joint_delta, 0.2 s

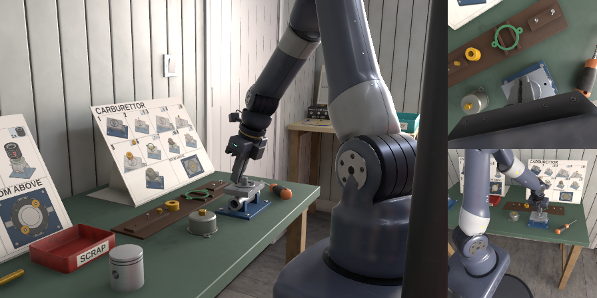R joints 24 29 104 18 30 -39, 481 -153 86, 34 1 -94, 2 -100 0, 5. Torso joints 480. Base. Camera -160 664 382, 63 -75 -21, -77 -64 0

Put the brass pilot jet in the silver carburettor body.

R501502500501499497515 B500500500
